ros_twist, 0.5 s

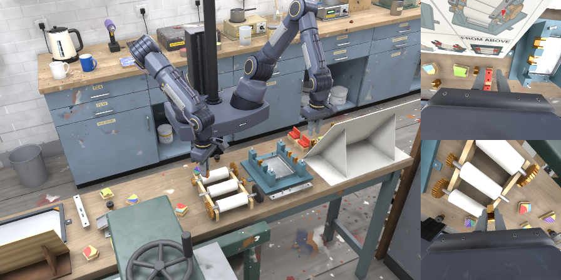R 469 -242 121, 0 0 -100, 65 -76 0, 14. L 436 263 131, 0 0 -100, 0 -100 0, 24. Base. Camera 1437 -578 964, -77 29 -57, 38 92 -5

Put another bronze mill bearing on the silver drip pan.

right_twist: {linear: {x: 0.037, y: 0.236, z: 0.010}, angular: {x: 0.00, y: 0.01, z: -0.77}}
right_gripper: {position: 0.000}
left_twist: {linear: {x: -0.117, y: 0.202, z: -0.001}, angular: {x: 0.00, y: 0.00, z: 0.00}}
left_gripper: {position: 0.024}
cmd_vel: {linear: {x: 0.000, y: 0.000}, angular: {z: 0.000}}
